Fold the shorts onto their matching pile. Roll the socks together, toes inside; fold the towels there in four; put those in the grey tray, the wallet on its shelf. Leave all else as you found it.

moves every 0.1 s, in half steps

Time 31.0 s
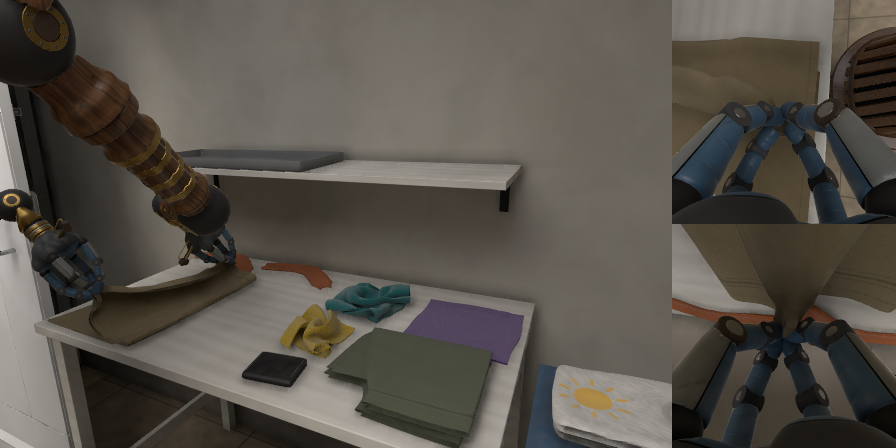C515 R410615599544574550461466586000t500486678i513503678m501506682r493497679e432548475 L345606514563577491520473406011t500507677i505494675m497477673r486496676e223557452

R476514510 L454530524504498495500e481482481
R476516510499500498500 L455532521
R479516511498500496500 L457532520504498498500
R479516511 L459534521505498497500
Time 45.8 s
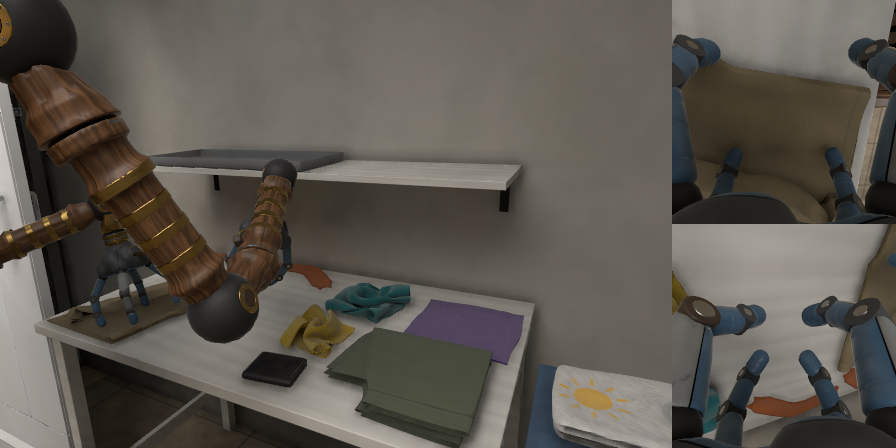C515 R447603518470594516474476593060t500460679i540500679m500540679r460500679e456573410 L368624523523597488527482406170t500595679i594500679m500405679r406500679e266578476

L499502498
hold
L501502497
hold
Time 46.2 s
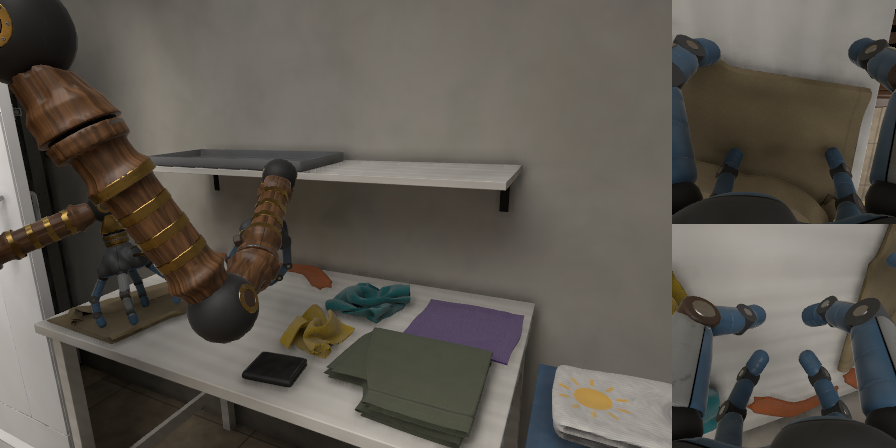C515 R447603518470594516474476593060t500460679i540500679m500540679r460500679e456573410 L368624523523597488527482406170t500595679i594500679m500405679r406500679e266578476

L499502498
L499502498
hold
L499500498
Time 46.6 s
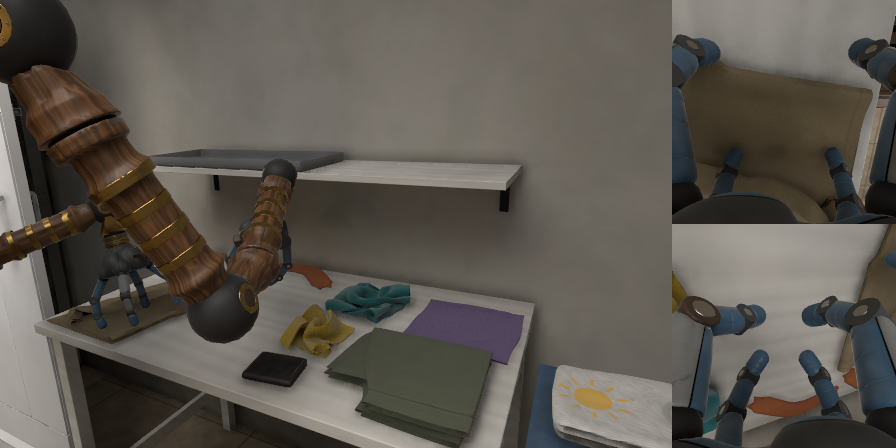C515 R447603518470594516474476593060t500460679i540500679m500540679r460500679e456573410 L368625522523597488527482406170t500595679i594500679m500405679r406500679e266578476

L501502497
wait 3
Lr499500500
Lr499500499
hold
hold
L494498501
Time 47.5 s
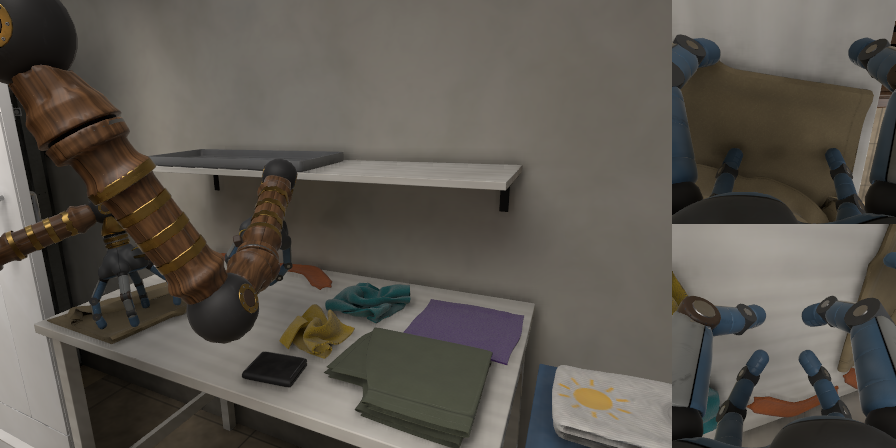C515 R447603518470594516474476593060t500460679i540500679m500540679r460500679e456573410 L368625522523597488527482406170t500595679i594500679m500405679r405500678e266578476

L490494503
L485496506
L480498508
L476498510
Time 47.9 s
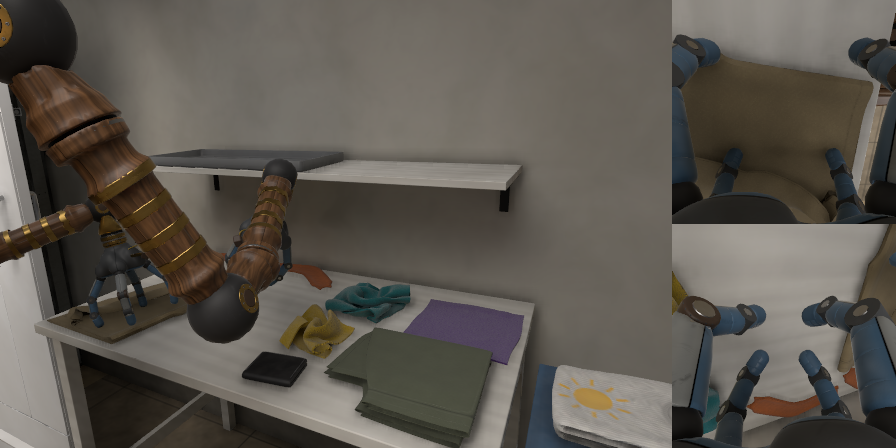C515 R447603518470594516474476593060t500460679i540500679m500540679r460500679e456573410 L366625524523597488527482406170t500595679i594500679m500405679r405500678e264578475

L478498509
L478500509
L478500509e488494506
L478498509e486492507
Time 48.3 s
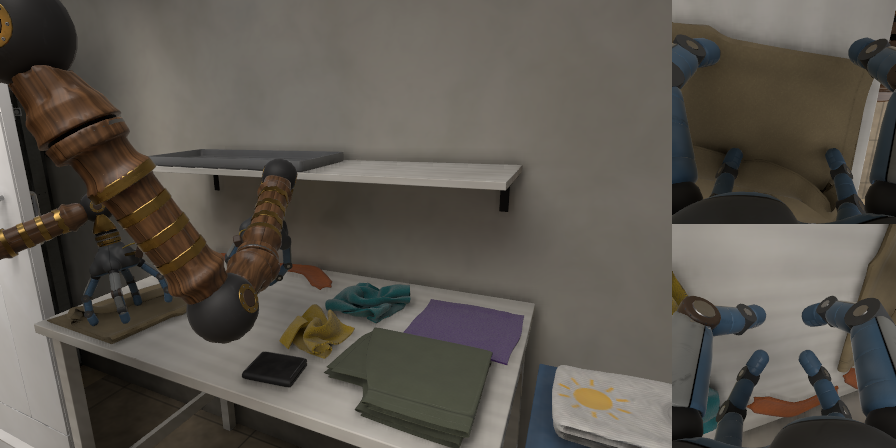C515 R447603518470594516474476593060t500460679i540500679m500540679r460500679e456573410 L361625526523597488527482406170t500595679i594500679m500405679r405500678e261576476

L478498509
L478500509
L478500509
L478498509
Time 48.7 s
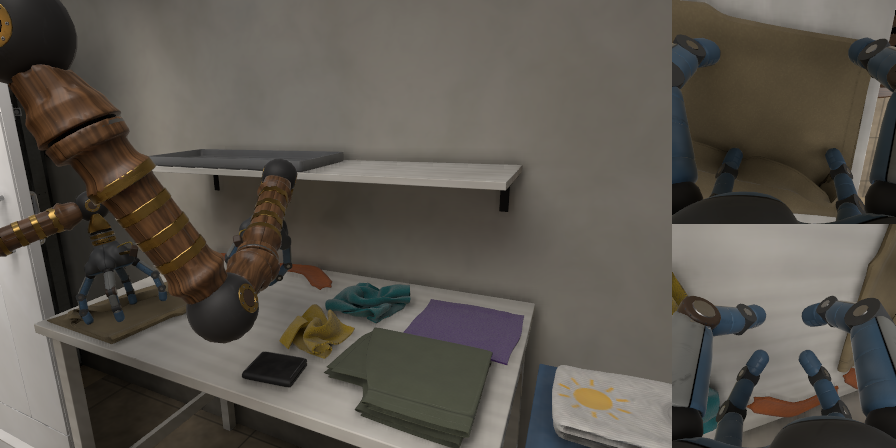C515 R447603518470594516474476593060t500460679i540500679m500540679r460500679e455573410 L356625529523597488527482406170t500595679i594500679m500405679r405500678e257575475

L478498509
L480500508
L481500510
L481498510e490494507
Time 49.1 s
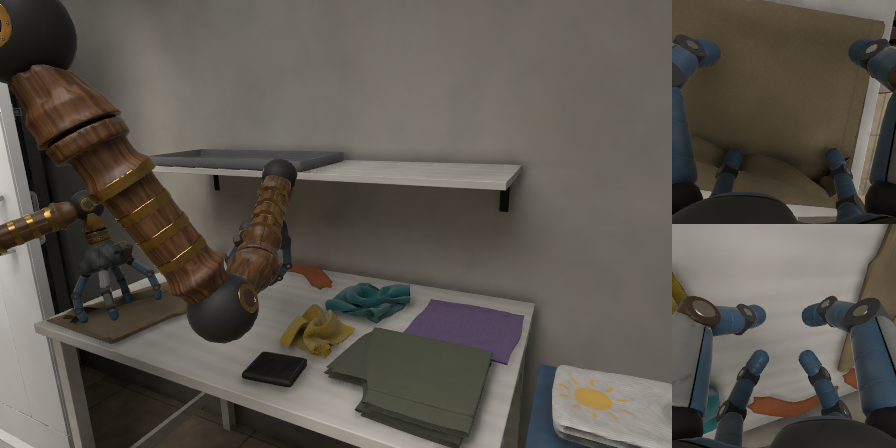C515 R447603518470594516474476593060t500460679i540500679m500540679r460500679e455573410 L351625531523597488527482406170t500595679i594500679m500405679r405500678e255574475

L483498507
L487500505
L492500502
L496498500
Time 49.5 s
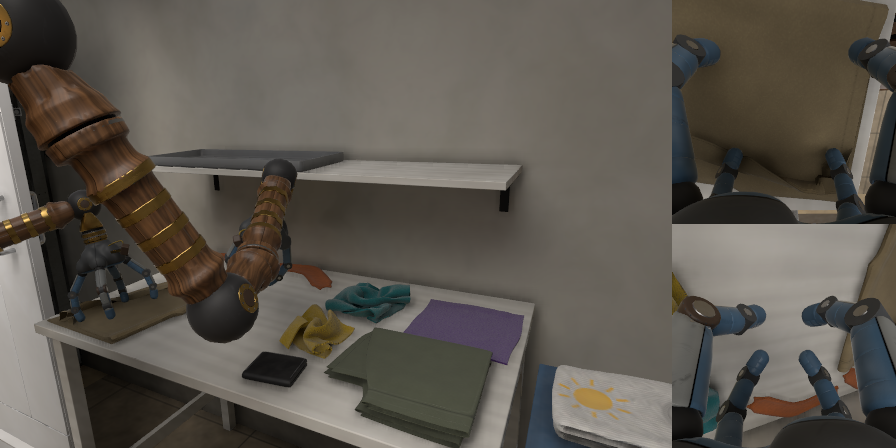C515 R447603518470594516474476593060t500460679i540500679m500540679r460500679e456573410 L348625533523597488527482406170t500595679i594500679m500405679r405500678e253573475

hold
hold
hold
hold
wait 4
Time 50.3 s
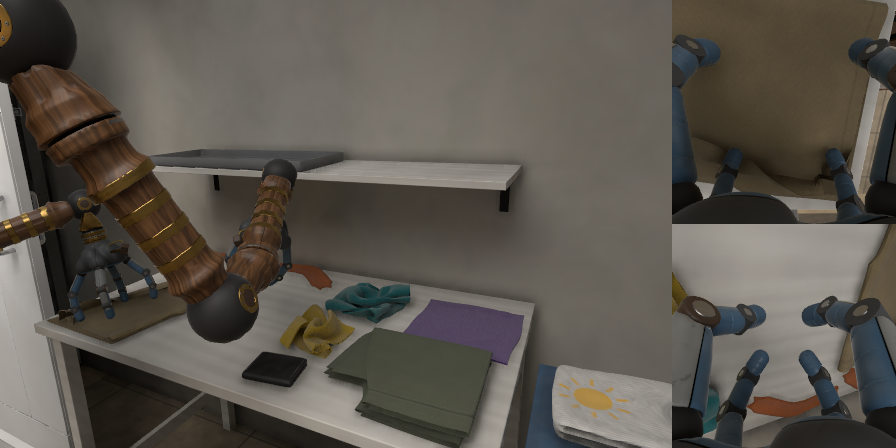C515 R447603518470594516474476593060t500460679i540500679m500540679r460500679e456573410 L348625533523597488527482406170t500595679i594500679m500405679r405500678e253573475

L494500501
L487500505
L478498509
L472498512
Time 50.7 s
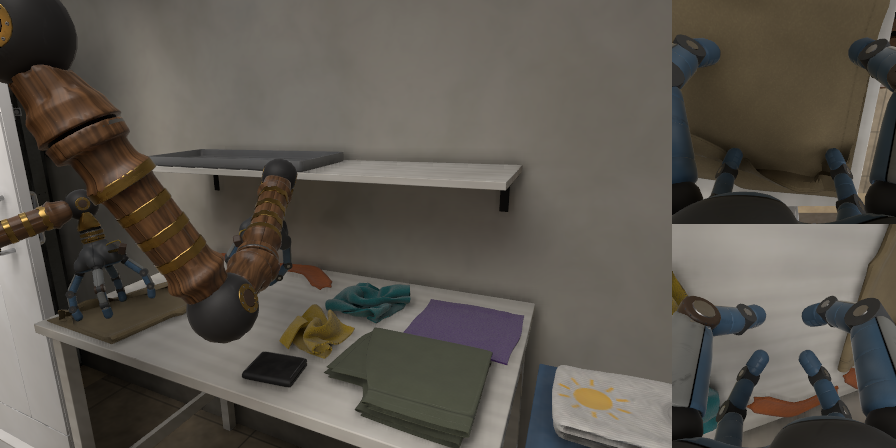C515 R447603518470594516474476593060t500460679i540500679m500540679r460500679e456573410 L345625534523597488527482406170t500595679i594500679m500405679r405500678e251573475

L472500512
L471500513r500500501e485492506
L471498513e485490506
L472498512e488492504
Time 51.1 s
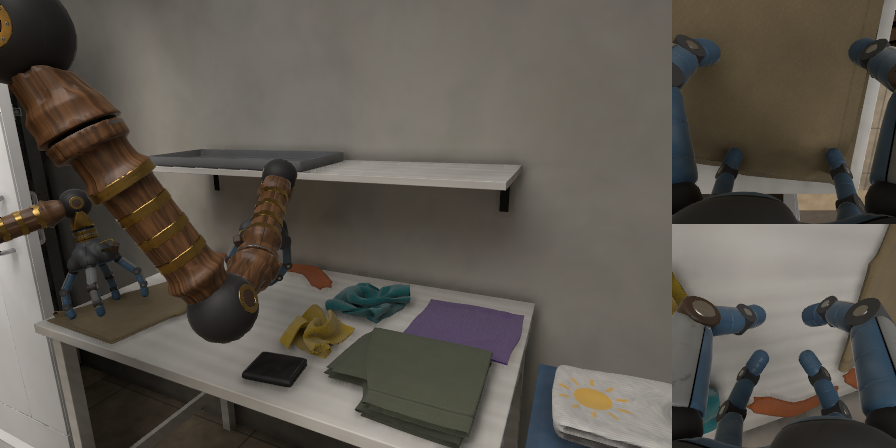C515 R447603518470594516474476593060t500460679i540500679m500540679r460500679e456573410 L339625537523597488527482406170t500595679i594500679m500405679r405500679e248571475

L472498512
L471498513
L472498512
L472498512
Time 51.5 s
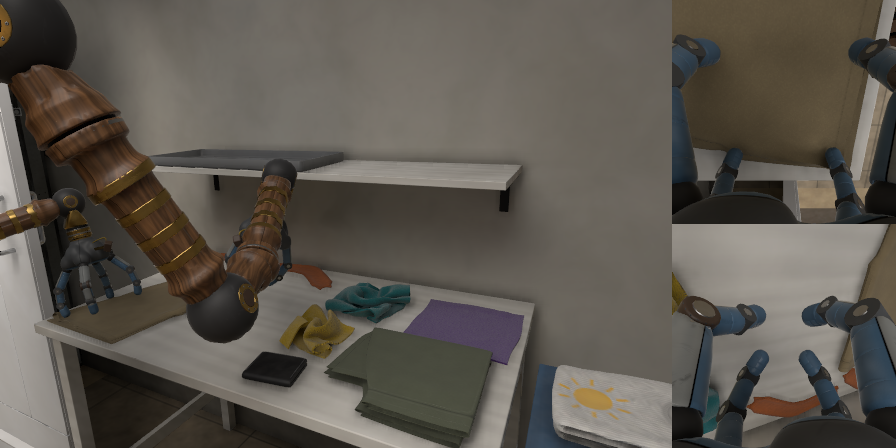C515 R447603518470594516474476593060t500460679i540500679m500540679r460500679e456573410 L333625541523597488527482406170t500595679i594500679m500405679r405500679e245569475

L475492513
L479482511
L485476506
L493472504e494492514
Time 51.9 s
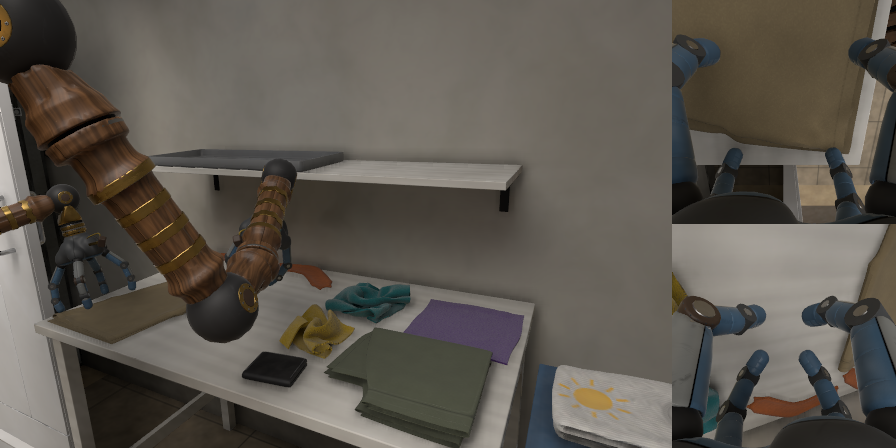C515 R447603518470594516474476593060t500460679i540500679m500540679r460500679e456573410 L328622543523597488527482406170t500595679i594500679m500405679r405500679e243568475

L500470504
L504470507
L506470508e493486533
L506472508e480472544
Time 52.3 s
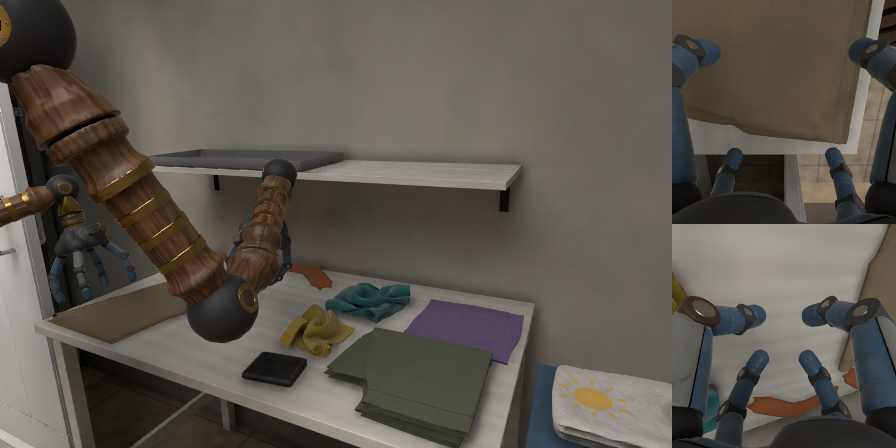C515 R447603518470594516474476593060t500460679i540500679m500540679r460500679e456573410 L329615545523597488527482406170t500595679i594500679m500405679r405500679e242566480

L506474511e488478538
L506478508
L505484506
L504488503
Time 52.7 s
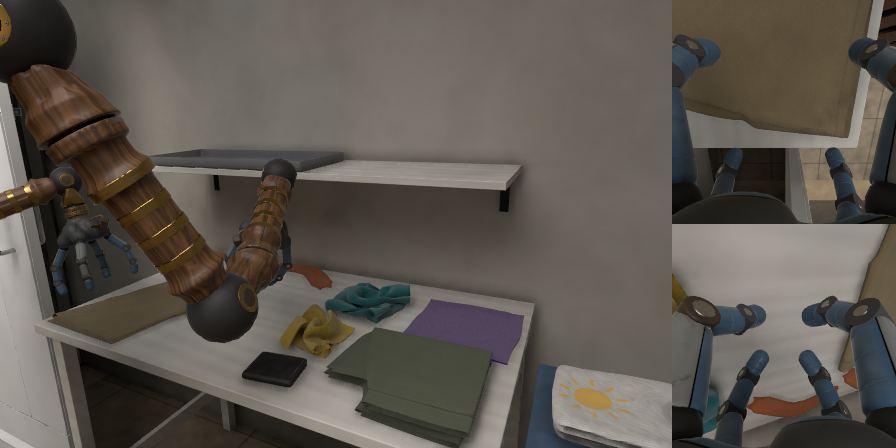C515 R447603518470594516474476593060t500460679i540500679m500540679r460500679e455573410 L330611547523597488527482406170t500595679i594500679m500405679r405500679e240563485

hold
hold
hold
R493500499 L503498501t500494500i495500500m500505500r504500500
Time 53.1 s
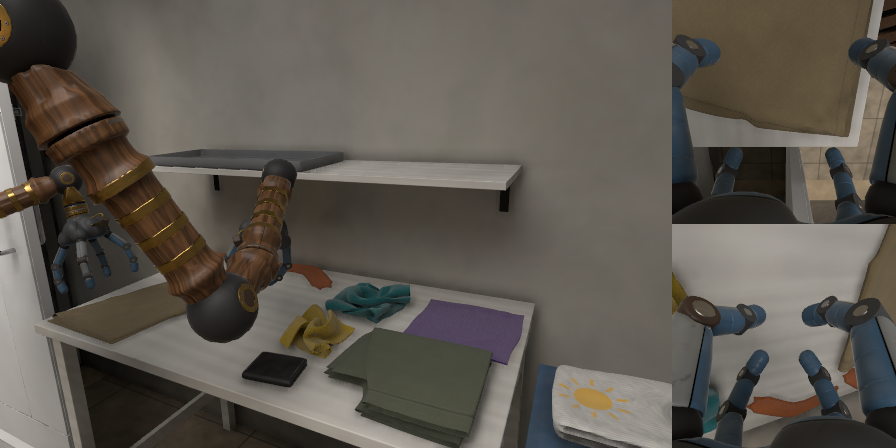C515 R447603518470594516474476593060t500460679i540500679m500540679r460500679e455573410 L330610548523597488527482406170t500595679i594500679m500405679r405500679e240563485

R488500502 L505498502t500489500i489500500m500511500r510500500
R482500505 L505500502t500489500i489500500m500512500r511500500
R479498507 L508500503499500498500t500492500i489500500m500512500r510500500
R475498508 L508498503i488500500m500512500r511500500
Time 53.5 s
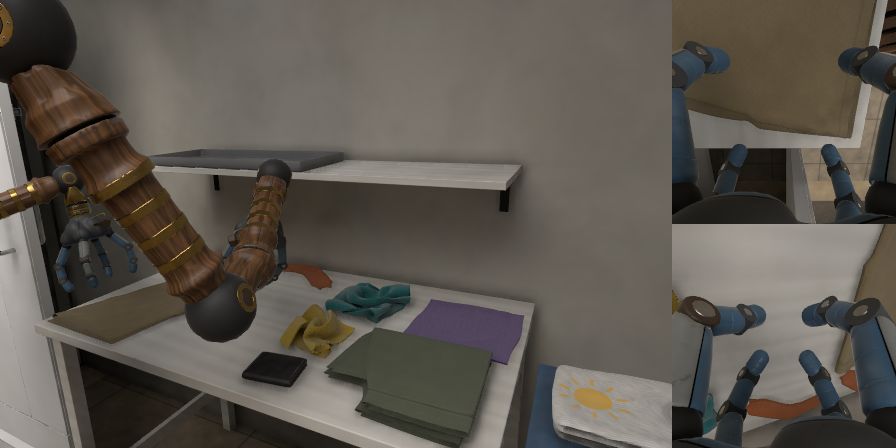C515 R443603519470594516474476593060t500460679i540500679m500540679r460500679e454573411 L332610549523596487527481406146t500583679i582500679m500418679r416500679e242563487

R475500508 L508498503t500496500i488500500m500512500r511500500
R474500507 L507498505t500495500i488500500m500512500r511500500
R476500506 L509500504t500492500i488500500m500512500r511500500
R477500508 L508500503499500498500t500491500i488500500m500512500r511500500
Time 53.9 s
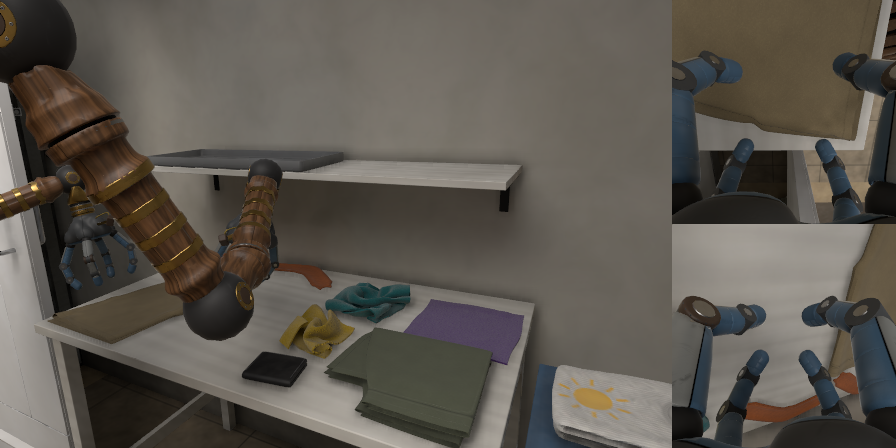C515 R438603522470594516474476593060t500460679i540500679m500540679r460500679e453574413 L333610550523596487527481406125t500577679i568500679m500432679r430500679e243563489

R475500508 L508498503t500492500i488500500m500512500r512500500
R475502508 L509498504t500489500i488500500m500512500r512500500
R477502508 L509500504t500488500i488500500m500512500r513500500
R477502508 L508500503t500488500i487500500m500512500r513500500
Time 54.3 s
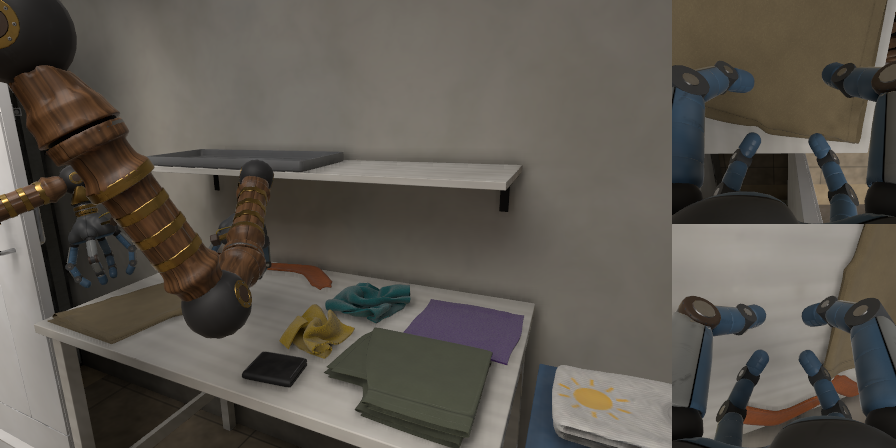C515 R432604524470594516474476593060t500460679i540500679m500540679r460500679e452574415 L335610551524596486527480406097t500563679i553500679m500447679r444500679e245564490

R477502508e503496510 L508500503501500497500t500488500i487500500m500512500r513500500
R477502508 L508500503t500488500i494500500m500506500r512500500
R477500508 L508498503499500498500t500487500i494500500m500506500r506500500
R474502507 L509498504i499500500m500501500
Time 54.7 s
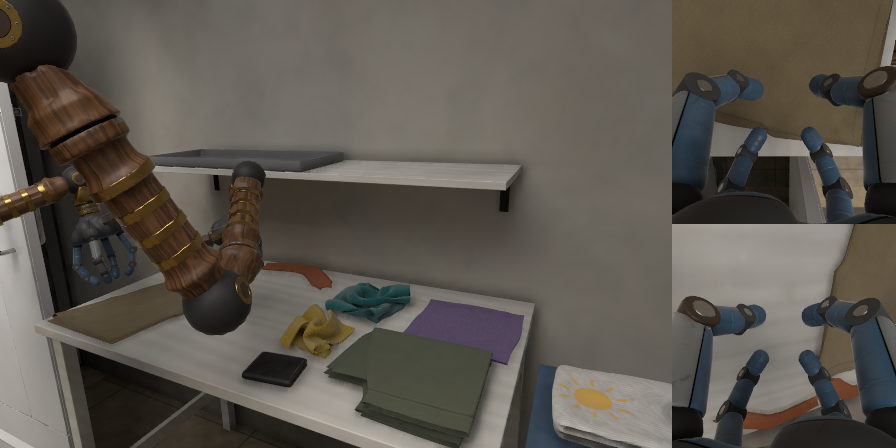C515 R427604526470594516474476593060t500460679i540500679m500540679r460500679e451574417 L337610553525596486527479406071t500548679i542500679m500457679r458500679e246564491

R477502508 L507500505t500493497i485500495m500515495r514500495
R477504508 L507500505t500498500i498500500m500502500r502500500
R477504508 L509500504t500495499i494500498m500506498r507500498
R477504508 L508500503499500498500t500486495i485500493m500515493r516500493
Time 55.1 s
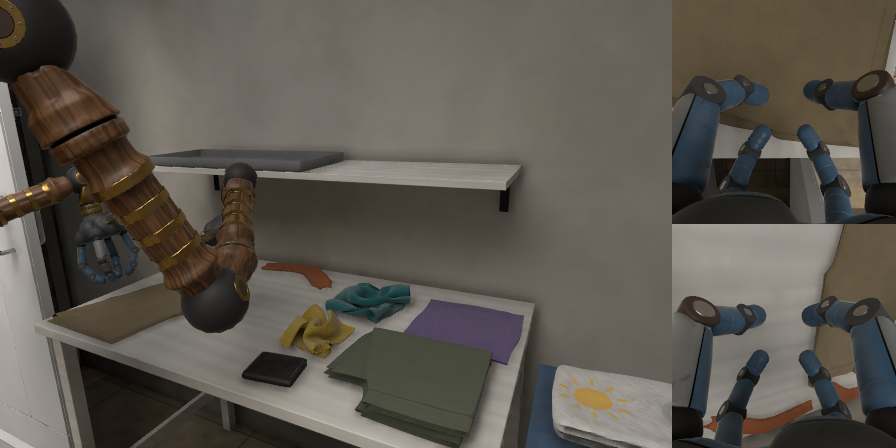C515 R421606529470594516474476593060t500460679i540500679m500540679r460500679e450574419 L339611554526596486527479406058t500541678i536500678m500464678r464500678e247564493

R477502508 L508500503t500499501i504500501m500497501r496500501
R477502508 L507500505m500492503
R477504508 L507502505501500497500
R477506508 L507502505
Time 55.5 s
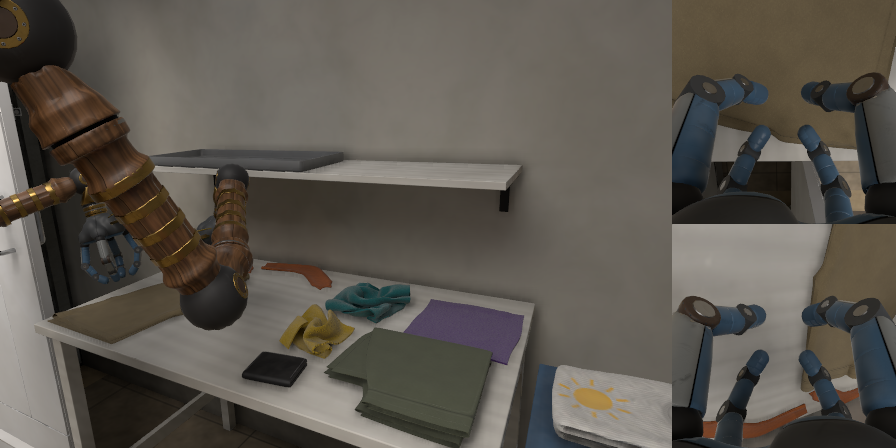C515 R416607531470594516474476593060t500460679i540500679m500540679r460500679e449574421 L340611556527595485526478406058t500539679i538500678m500462678r462500679e248564494

R479504507 L508500503
R486502503 L504500500
R497500499
L501498497
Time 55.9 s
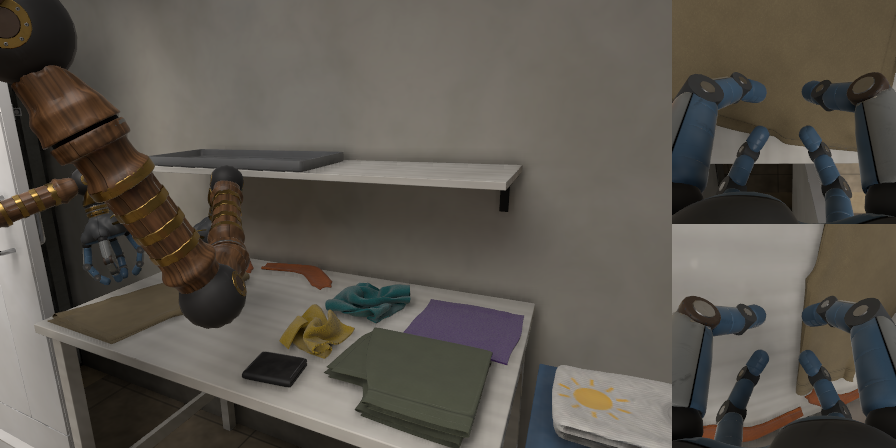C515 R413608532470594516474476593060t500460679i540500679m500540679r460500679e448574423 L341612557527595485526478406060t500540679i539500679m500460678r460500679e249564495

hold
hold
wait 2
R503498496
hold
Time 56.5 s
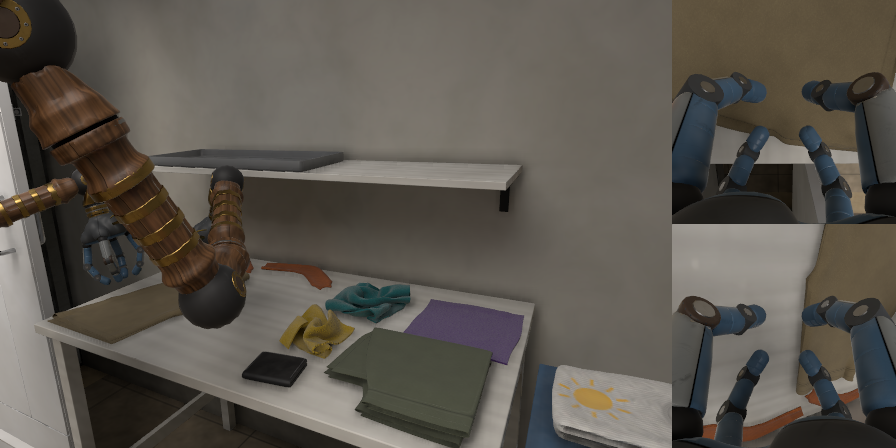C515 R413607532470594516474476593060t500460679i540500679m500540679r460500679e448574422 L341612557527595485526478406060t500540679i539500679m500460678r460500679e249564495

hold
hold
R490502503 L504498500
R481504507 L508500503499498498500
R477506508 L507502505
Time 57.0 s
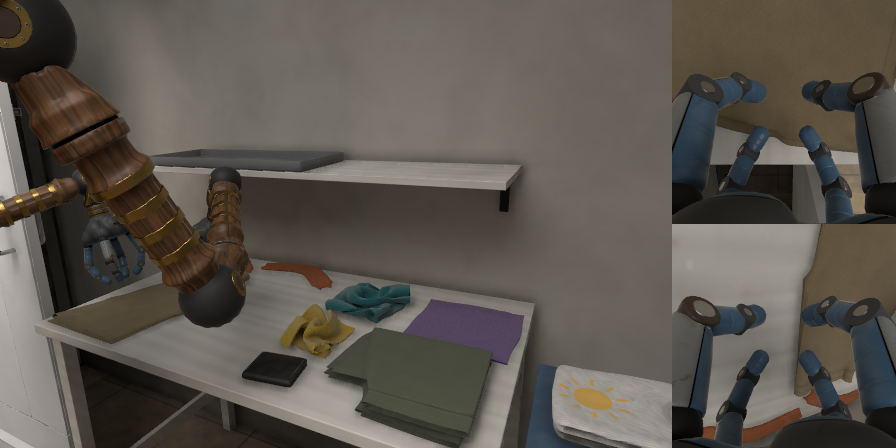C515 R412608533470594516474476593060t500460679i540500679m500540679r460500679e448574424 L342612557528595485526478406060t500540679i539500679m500460678r460500679e250564495

R477506508e505494513 L505502506
R477506508 L506502503
R480506508 L506502503499500498500
R480506508 L507502505
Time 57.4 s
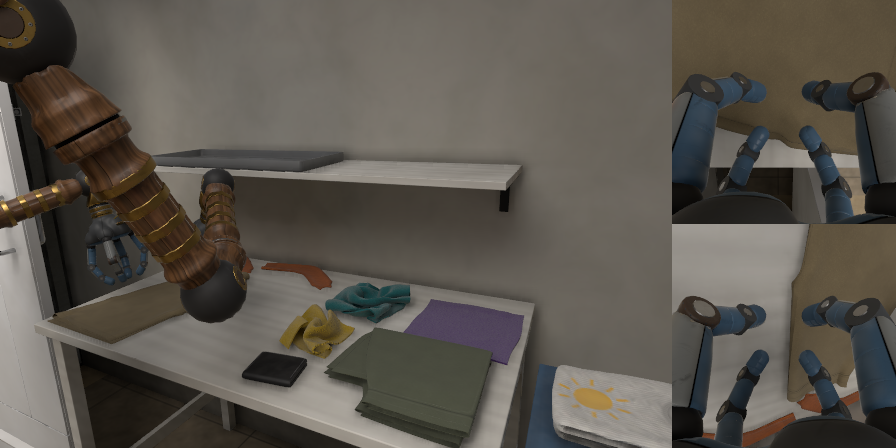C515 R406610536470594516474476593060t500460679i540500679m500540679r460500679e448573426 L343613559529594484527476407060t500540679i539500679m500460678r460500679e251564496

R478506509 L505502506
R478508509 L505502506
R480508508 L507502505501500497500
R479508507 L506502503
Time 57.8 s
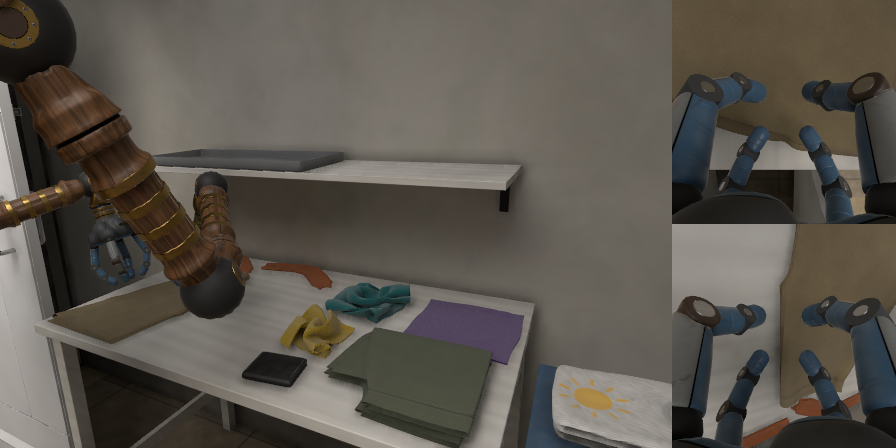C515 R401612538470594516474476593060t500460679i540500679m500540679r460500679e446572429 L345614561530594484526476407060t500540679i539500679m500460678r460500679e252564498

R480508508501502502500 L505502504
R480508508 L505504506
R480510508500500500500 L505508506
R480514508 L505510504
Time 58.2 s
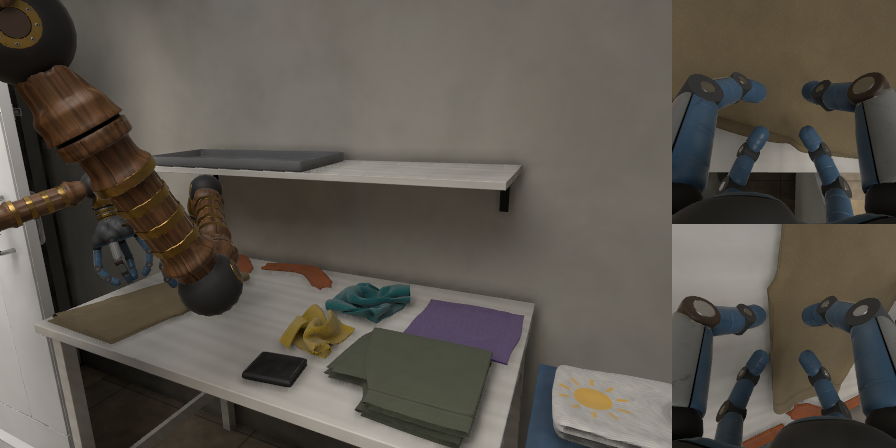C515 R397614540470594516475476594060t500460679i540500679m500540679r460500679e445572432 L346615562530594484526476407060t500540679i539500679m500460678r460500679e253564499

R483514507 L505512504
R482516505 L505514504500500500500
R482516505 L504514503
R485518506 L504514503
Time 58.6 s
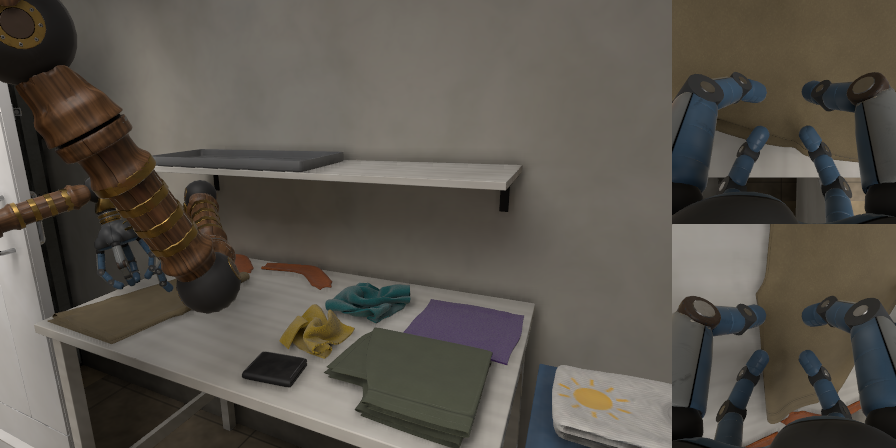C515 R392618542470594516474476594060t500460679i540500679m500540679r460500679e443572434 L347618564530594484526476407060t500540679i539500679m500460678r460500679e254564500

R487518505 L504516503
R487518505 L505518504
R487518505 L505518504
R488518504 L502516504
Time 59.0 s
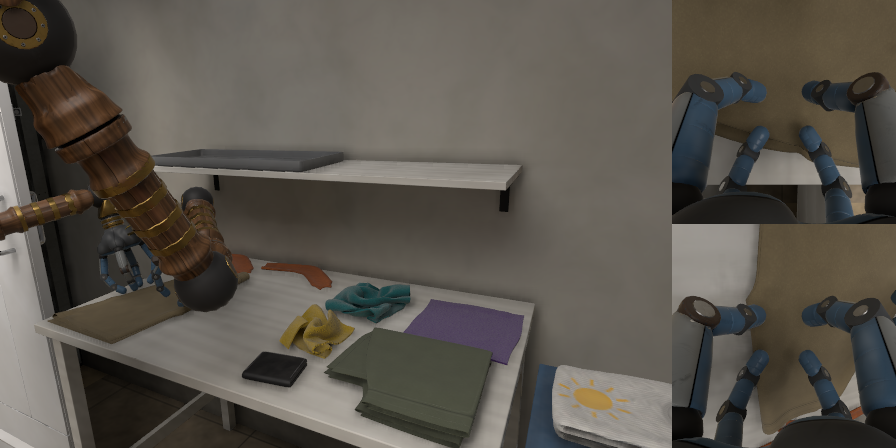C515 R389623544470594516474476594060t500460679i540500679m500540679r460500679e442572435 L347623565530594484526475407060t500540679i539500679m500460678r460500679e255564500

R490514503 L501512502
R492510502 L503508501
R494506501 L502506499
hold
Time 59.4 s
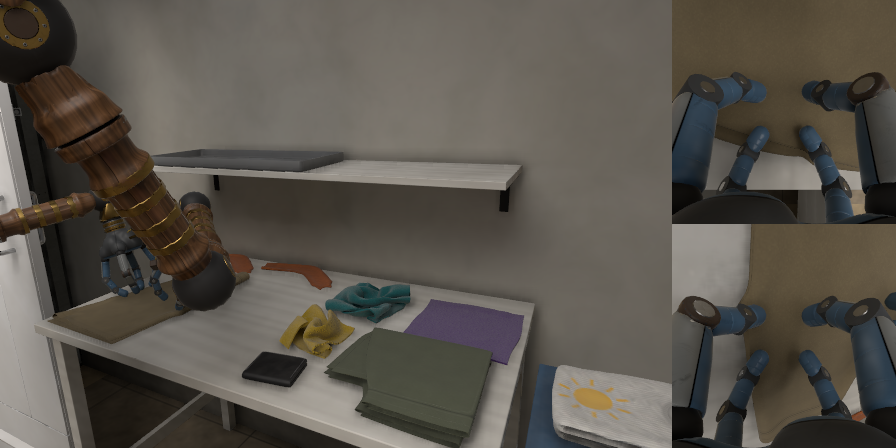C515 R387625545470594516474476594060t500460679i540500679m500540679r460500679e441572436 L348625566530594484526476407060t500540679i539500679m500460678r460500679e256565500

hold
hold
R501500497 L501500497
R499502498 L501502497
R499502498 L503504496
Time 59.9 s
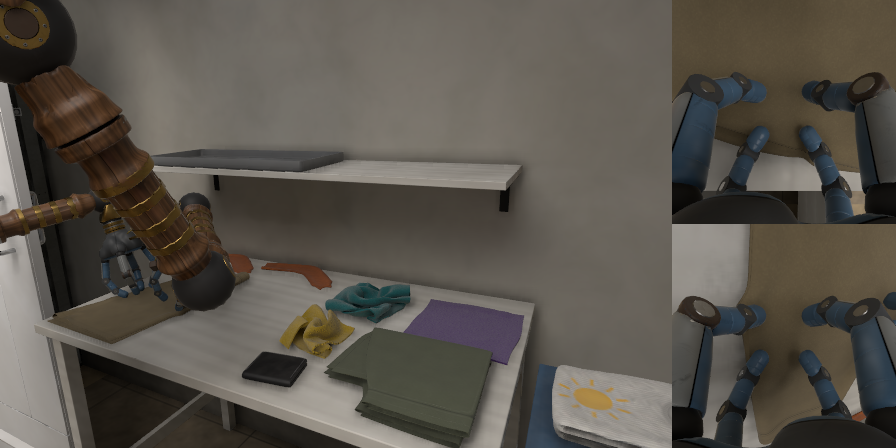C515 R386626546470594516474476594060t500460679i540500679m500540679r460500679e441572436 L348626566530594484526476407060t500540679i539500679m500460678r460500679e256565500

L503504496
R501500497 L503504496
R501502497 L503502496
R499502498 L503502496
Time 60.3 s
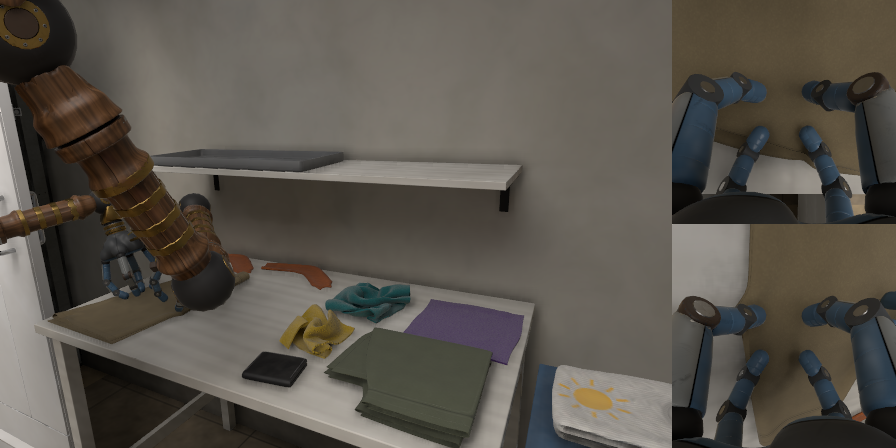C515 R386627546470594516474476594060t500460679i540500679m500540679r460500679e441572436 L348627566530594484526476407060t500540679i539500679m500460678r460500679e256565500

L503504496
R501500497 L503504496
R501502497 Lr500499500
L503504496m500499501
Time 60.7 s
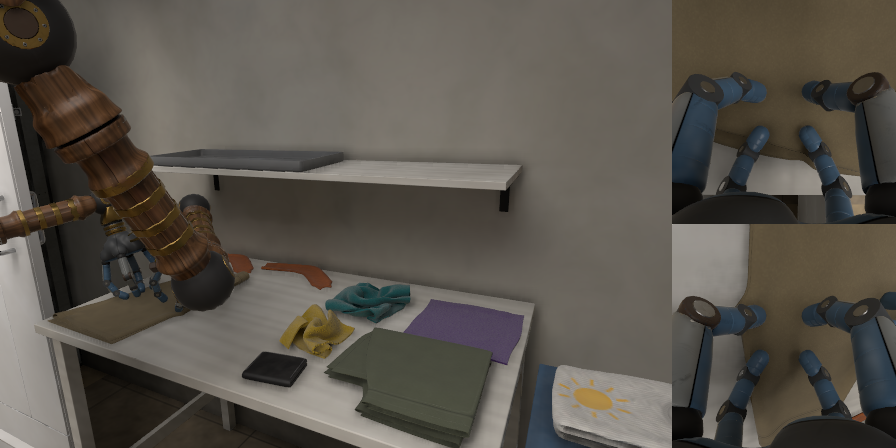C515 R386627546470594516474476594060t500460679i540500679m500540679r460500679e440572436 L348628566530594484526476407060t500540679i539500679m500461678r461500678e257565500

hold
Lr499499501
hold
R499500498
hold
Lr498499501
R502500499 Lm499498501
R502502499
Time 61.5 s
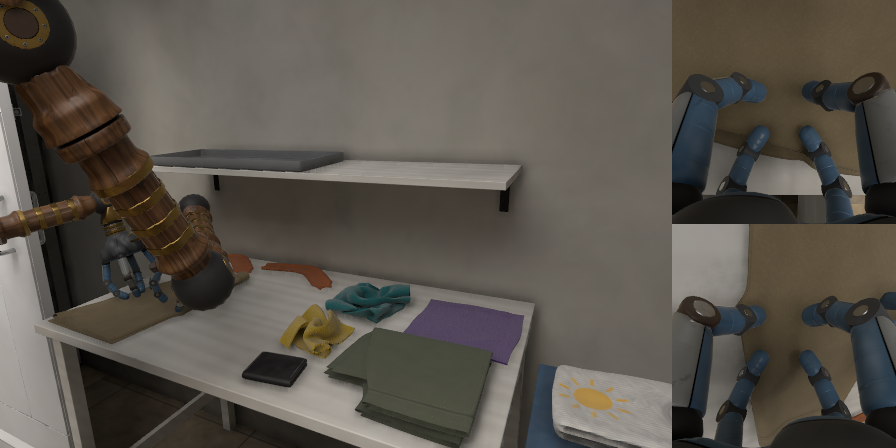C515 R386627546470594516474476594060t500460679i540500679m500540679r460500679e440572436 L348628566529594484526476407059t500540679i539500679m500461678r461500678e257565500

Lm499497502
L504504495
R499502498 Lr498498502
L503504496
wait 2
R501502497t500504500i496500500m500496500r504500500 Lt500495499i496500500m500504500r505500500
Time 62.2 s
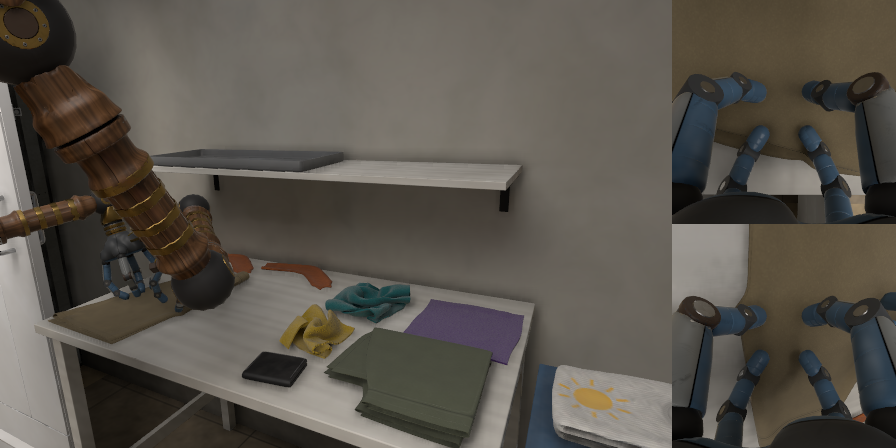C515 R386627546470594516474476594059t500461679i540500679m500540679r461500679e440572436 L348628566529594484526476406060t500540679i539500679m500461679r461500679e257565500

L501506497t500494500m500505500r506500500
R503504496t500504500i496500500m500496500r504500500 L499506498i495500500m500505500r506500500
R504504495t500504500i495500500m500495500r505500500 L497504499t500495500i495500500m499505500r505499500
R504502495 Lt500495500i495500500m499504500r505499500
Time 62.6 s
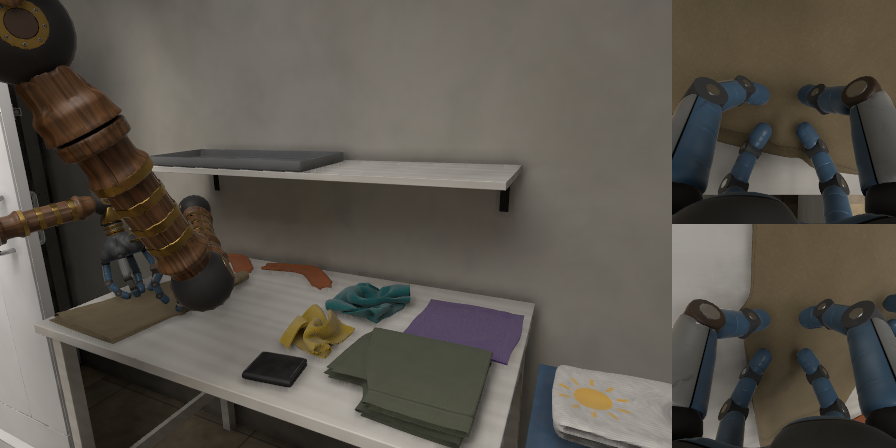C515 R387628545470594516474476594049t500467678i535500679m500535679r465501679e440572436 L348628566530594484526476406047t500533679i534500679m501467679r468501679e256565500

R504504495t500503501i495500500m500495500r505499500 L497504499t500495500i495500500m499504500r505499500
Rt500503501i495500500m500495500r505499500 L497504499t500495500i495500500m499504500r505499500
R503504496t500503501i495500500m500495500r505499500 L497504499t500495500i495500500m498504500r504498500
R505504497t500504501i495500500m500495500r505499500 L497504499t500495500i495500500m498504500r504498500
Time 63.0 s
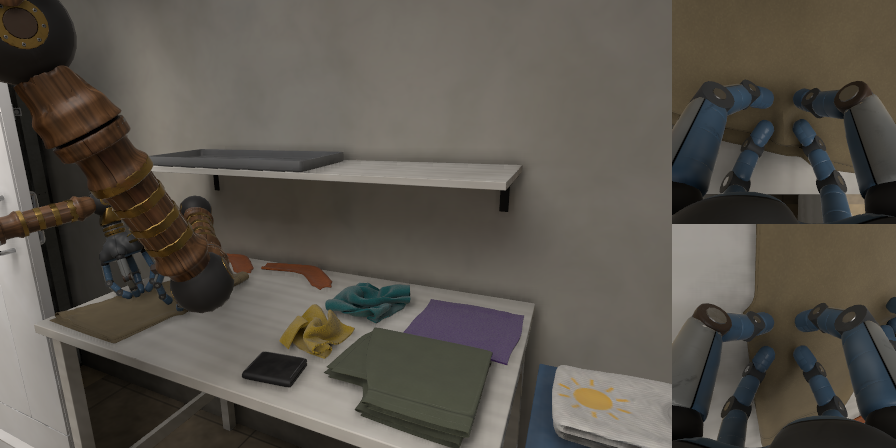C515 R387628545470594516474476594039t500471678i530500679m500530679r470501679e440572435 L347628566530594484526476406037t500528679i529500679m502471678r473502679e256565500

R505504497t500504500i495500500m500495500r505499500 L497502499t500495500i495500500m498504501r504498501
R504506495t500504500i495500500m500495500r505499500 L497502499t500495500i495500500m498504501r504498501
Rt500504500i495500500m500495500r505499500 L496504502t500495500i495500500m498504501r504498501
R504504498t500503501i495500500m500495500r505499500 Lt500495500i495500500m498505500r505498500
